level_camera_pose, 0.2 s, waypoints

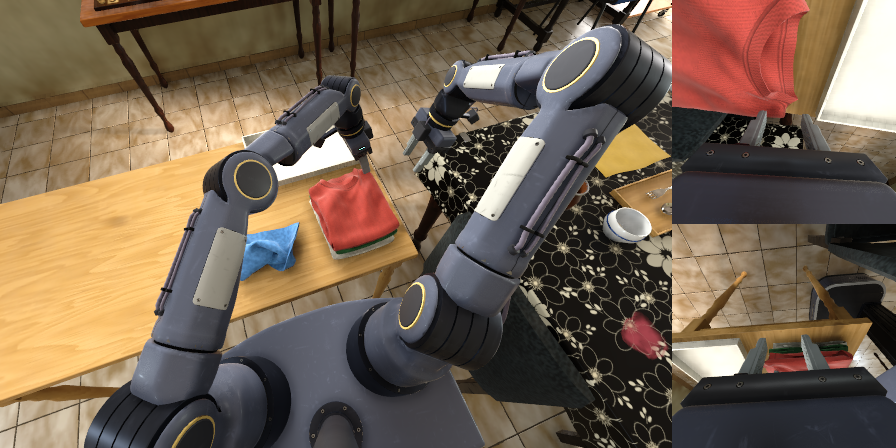R 204 614 530, -29 95 -10, 34 0 -94, 49. L 70 637 542, 27 96 0, -34 10 93, 50. Base. Camera 726, 0 88 48, 100 0 0
R551654383471595490534500406049 L517659385527596500466510593050 B500500500

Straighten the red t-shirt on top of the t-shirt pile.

R551654382472596490534500406049 L515651380528596500465510593055 B500499500
